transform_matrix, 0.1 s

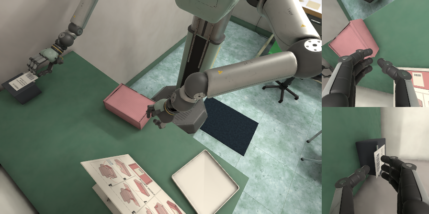R 736 -524 861, 94 3 -35, 35 0 94, 26, tips 0 -22 145, 23 21 147, 0 21 147, -23 21 146. L 569 147 922, 5 -41 -91, 47 81 -34, 10, tips 0 14 144, 23 -15 147, 0 -14 147, -23 -13 146. Base. Camera 867 364 1577, -46 -30 -84, -63 78 7
right matrix: -0.033 0.345 0.938 0.736 0.999 0.001 0.034 -0.524 0.011 0.938 -0.345 0.861; gripper: 0.026; thumb: 0.000 -0.022 0.145; index: 0.023 0.021 0.147; middle: 0.000 0.021 0.147; ring: -0.023 0.021 0.146
left matrix: -0.880 0.472 0.050 0.569 0.412 0.812 -0.414 0.147 -0.236 -0.344 -0.909 0.922; gripper: 0.010; thumb: 0.000 0.014 0.144; index: 0.023 -0.015 0.147; middle: 0.000 -0.014 0.147; ring: -0.023 -0.013 0.146
base: 0.000 0.000 0.000

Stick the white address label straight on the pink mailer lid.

right matrix: -0.024 0.347 0.938 0.752 1.000 -0.002 0.026 -0.525 0.011 0.938 -0.346 0.859; thumb: 0.000 -0.023 0.145; ring: -0.023 0.021 0.147
left matrix: -0.813 0.581 0.047 0.570 0.520 0.758 -0.393 0.140 -0.264 -0.295 -0.918 0.922; gripper: 0.012; thumb: 0.000 0.015 0.145; index: 0.023 -0.014 0.147; ring: -0.023 -0.014 0.146
